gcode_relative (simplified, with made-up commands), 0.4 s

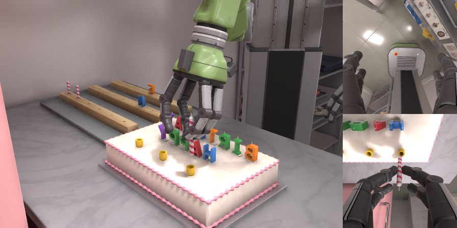R 732 -380 161, 23 -24 -94, 70 71 -1, 4, tips 18 -10 147, 18 10 147, -18 22 147, -18 -22 147. L 378 88 49, 0 0 -100, 0 -100 0, 126, tips 18 74 147, 18 -74 147, -18 -74 147, -18 74 147. Base. Camera 1308 -376 414, -93 -5 -36, -4 100 -1

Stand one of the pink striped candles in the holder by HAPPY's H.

T1 G91 G1 X1.9 Y3.5 Z-5.8 A0.1 B-0.2 C-0.9 S0.0
T2 G91 G1 X-0.4 Y-0.3 Z0.2
